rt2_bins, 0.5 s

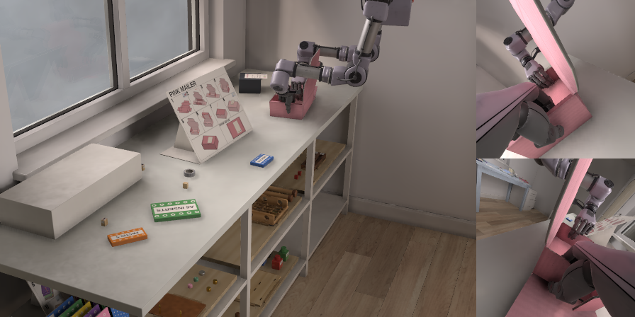R 362 -145 806, -10 15 -98, 8 99 14, 2, tips 15 41 123, 21 57 125, 5 57 124, -12 56 122, -30 55 109. L 393 83 823, 0 -20 -98, 10 97 -20, 5, tips 15 -36 124, 21 -56 123, 5 -55 124, -12 -44 56, -28 -40 51. Base. Camera -43 2796 1793, 22 -89 -41, -97 -24 1

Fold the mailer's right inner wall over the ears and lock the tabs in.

0 130 128 143 128 119 130 223 128 124 129 128 130 128 128 129 129 128 132 128 127 133 128 128 128 128 128 128 128 255 128 128 128 128 128 128 128 128 128 128 128 128 128 128 128 128 128 128
